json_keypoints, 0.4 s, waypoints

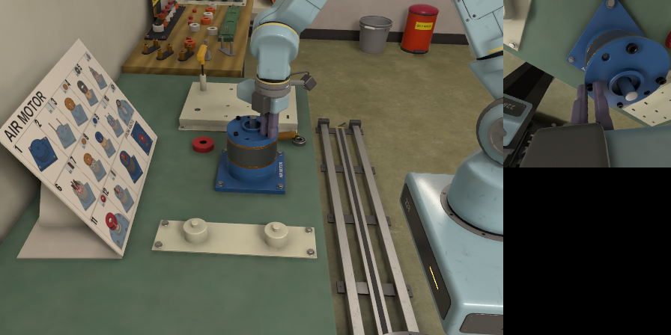R 457 -156 112, 0 0 -100, 78 -63 0, 9. Base. Camera 463 624 574, 3 -81 -58, -100 -5 2
{"arm": {"points": [456.1, -155.8, 231.6, 445.5, -146.6, 111.6, 467.6, -164.6, 111.6]}, "base": [0.0, 0.0, 0.000]}

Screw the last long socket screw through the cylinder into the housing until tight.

{"arm": {"points": [460.0, -154.3, 231.5, 460.8, -143.8, 111.6, 459.6, -163.7, 111.5]}, "base": [0.0, 0.1, 0.000]}
